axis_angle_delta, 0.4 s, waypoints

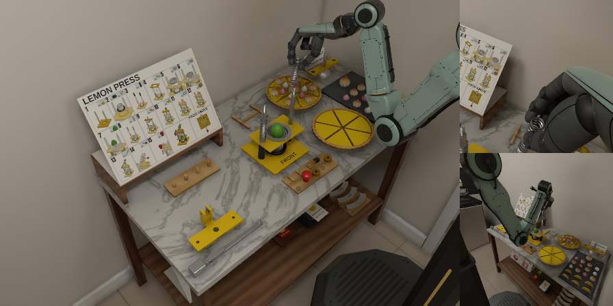R 562 52 360, 13 35 -93, 99 5 16, 13, tips 20 40 148, 31 70 149, 7 74 149, -14 52 67. Base. Camera -173 969 1116, 54 -46 -71, -66 -75 -1

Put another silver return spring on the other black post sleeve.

position: -0.2 -0.4 -0.6; rotation: -0.53 0.73 0.44 0.4; gripper: 0.0; thumb: 0.1 1.6 -0.5; index: -0.1 -0.6 -0.2; middle: 0.0 -0.9 -0.4; ring: 0.0 0.0 0.0
base: 0.0 0.0 0.0
